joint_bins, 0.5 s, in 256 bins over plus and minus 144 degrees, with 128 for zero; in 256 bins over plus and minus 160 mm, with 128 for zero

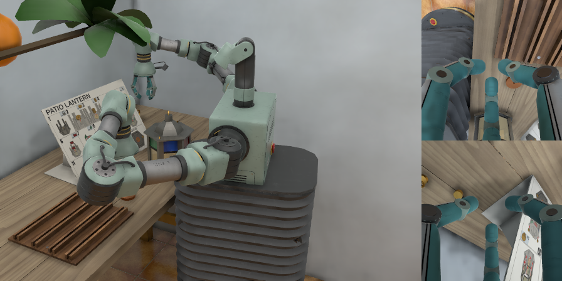R joints 114 56 -99 78 -125 130 64, 514 -427 185, -1 1 -100, -2 100 1, 39, tips 0 -27 146, 24 14 146, -24 14 146. L joints 100 54 -72 133 -115 131 61, 337 234 159, 0 0 -100, 90 44 0, 19, tips 0 18 146, 15 -9 146, -14 -9 147. Torso joints 241. Base. Camera -176 1331 854, 20 -88 -43, -97 -23 1

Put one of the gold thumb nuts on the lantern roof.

117 120 130 105 131 116 119 70 128 128 128 128 128 128 128 128 128 128 128 128 128 128 128 128 35 128 128 128 128 128 128 128 128 128 128 128 128 128
